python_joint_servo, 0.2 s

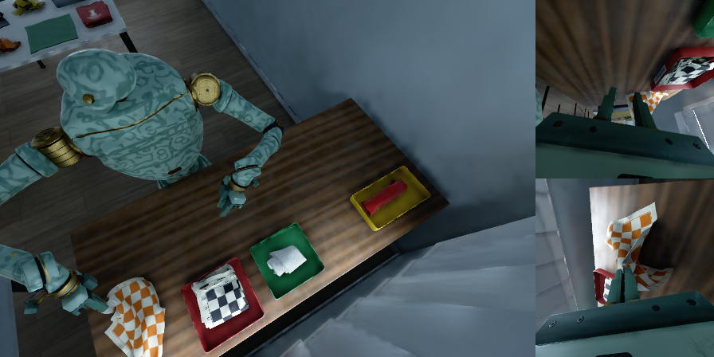R joints 120 69 -109 116 -126 74 101, 551 -328 209, 50 6 -86, -81 -31 -49, 3. L joints 45 42 -34 125 107 -97 -14, 436 103 151, 11 -64 -76, 96 -12 24, 30. Torso joints 256. Base. Camera 757 117 1005, -37 21 -91, 50 87 0
right.servo_j([2.087, 1.205, -1.901, 2.017, -2.206, 1.294, 1.767])
right.gripper.move(0.003)
left.servo_j([0.780, 0.726, -0.594, 2.181, 1.859, -1.695, -0.252])
left.gripper.move(0.030)
torso.move(0.256)
base.move(0.000, 0.000, 0.000)

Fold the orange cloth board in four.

right.servo_j([2.143, 1.228, -1.887, 2.049, -2.161, 1.337, 1.579])
right.gripper.move(0.004)
